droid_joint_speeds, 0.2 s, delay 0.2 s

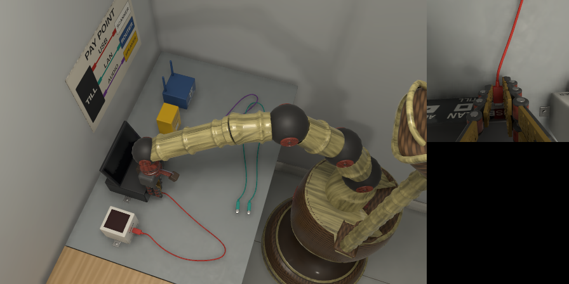R joints -26 31 11 73 2 64 18, 647 320 58, -1 4 -100, -12 99 4, 16. Torso joints 72. Camera 234 709 1408, 21 -42 -88, -90 -43 -1

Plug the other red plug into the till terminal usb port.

[0.00, 0.00, 0.00, 0.00, 0.00, 0.00, 0.00, 0.95, 0.000]
